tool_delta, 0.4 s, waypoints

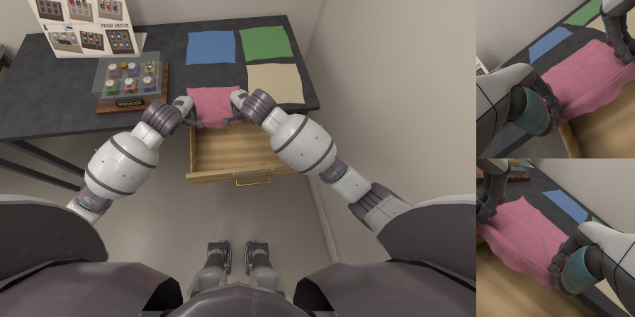R 0 655 490, -3 99 11, -27 -11 96, 0, tips 21 51 152, 30 69 154, 6 67 153. L -189 655 463, 1 99 11, 0 11 -99, 0, tips 22 -53 151, 30 -70 154, 6 -67 153. Base. Head 0 66. Camera 1522, 0 91 41, 100 0 0

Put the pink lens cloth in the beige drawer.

R500500500500500500509t500492502i500504501m499506502 L500500499500500500509t500510502i500496501m500494502 B500500500 E499500
